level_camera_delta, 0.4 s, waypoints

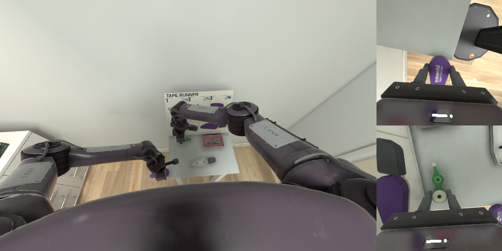R -47 744 366, -1 100 0, 6 0 -100, 37. L -145 775 162, 0 100 0, 19 0 -98, 52. Base. Head -6 57. Camera 790, 0 84 54, 100 0 0

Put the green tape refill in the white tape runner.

R514494490499547499492 L500500500500500500487 B500500500
